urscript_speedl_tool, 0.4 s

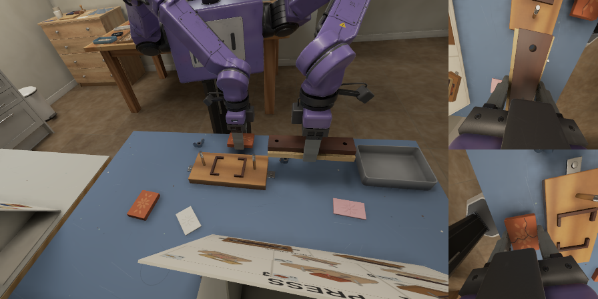R -12 470 529, 0 100 0, -21 0 -98, 55. L 150 390 385, 0 100 0, 21 0 98, 57. Base. Camera 508, -10 69 72, 99 14 0

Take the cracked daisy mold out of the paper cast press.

speedl(in_tool([0.000, -0.002, 0.034, 0.00, 0.00, 0.00]), a=5) # right
rq_move(132) # right
speedl(in_tool([0.000, 0.000, 0.000, 0.00, 0.00, 0.00]), a=5) # left
rq_move(127) # left
set_base([0.000, 0.000, 0.000])
